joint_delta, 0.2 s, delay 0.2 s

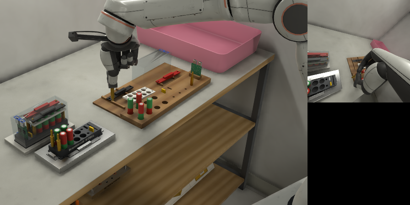R joints -34 19 89 -57 69 59, 650 265 953, 0 -1 -100, 89 -46 0, 0, tips 24 54 155, 27 75 157, 9 63 91, -15 60 81, -31 59 74. Torso joints 393. Camera -343 787 1604, 70 -47 -54, -54 -84 4

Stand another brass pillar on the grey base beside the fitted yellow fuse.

R439549476506467527500t501504498i500496498m500500500r500500500l501500500
